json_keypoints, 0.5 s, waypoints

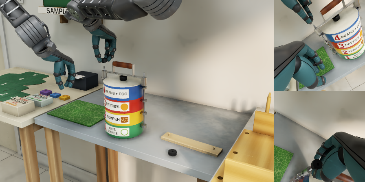R 61 89 1042, 0 0 -100, 99 -16 0, 21, tips 15 27 124, 24 64 126, 7 63 125, -10 42 60. L -100 140 972, 0 0 -100, -100 0 0, 16, tips 15 -31 124, 24 -62 125, 6 -62 125, -10 -40 66. Base. Camera -814 -603 1294, 80 50 -33, 53 -85 0
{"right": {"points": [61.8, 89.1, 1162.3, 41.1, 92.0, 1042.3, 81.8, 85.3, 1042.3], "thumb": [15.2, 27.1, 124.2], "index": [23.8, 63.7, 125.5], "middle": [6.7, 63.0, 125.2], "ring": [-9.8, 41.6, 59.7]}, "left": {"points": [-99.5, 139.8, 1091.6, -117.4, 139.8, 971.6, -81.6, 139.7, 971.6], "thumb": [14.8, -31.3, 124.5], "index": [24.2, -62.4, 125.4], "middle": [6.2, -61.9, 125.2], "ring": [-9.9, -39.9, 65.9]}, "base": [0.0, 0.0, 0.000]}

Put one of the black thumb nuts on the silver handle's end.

{"right": {"points": [61.1, 88.0, 1148.6, 48.0, 89.4, 1028.6, 73.9, 85.1, 1028.6], "thumb": [15.9, 33.9, 122.7], "index": [23.7, 60.0, 124.6], "middle": [6.5, 60.3, 124.3], "ring": [-9.8, 41.7, 59.7]}, "left": {"points": [-99.6, 139.9, 1091.7, -117.3, 139.9, 971.7, -81.7, 139.8, 971.7], "thumb": [14.6, -30.9, 124.6], "index": [24.5, -62.1, 124.7], "middle": [6.2, -62.0, 125.1], "ring": [-9.9, -39.9, 66.0]}, "base": [0.0, -0.1, 0.000]}
